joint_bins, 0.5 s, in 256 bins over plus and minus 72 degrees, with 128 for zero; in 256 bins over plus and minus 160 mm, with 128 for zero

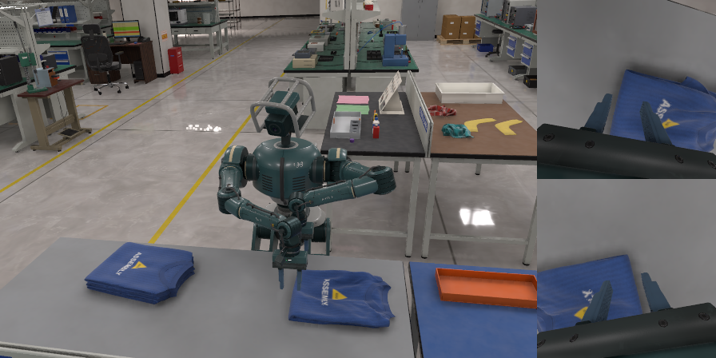R joints 89 -9 -89 49 82 -87 -121, 552 88 924, 13 1 -99, 0 -100 -1, 46. L joints 108 31 -109 121 99 -75 86, 355 90 925, 0 1 -100, 0 100 1, 44. Torso joints 356. Base. Camera 1784 291 1875, -89 -19 -41, -19 98 -4

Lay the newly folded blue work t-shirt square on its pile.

118 128 123 126 123 137 128 106 118 125 118 126 114 139 131 103 129 128 128 128
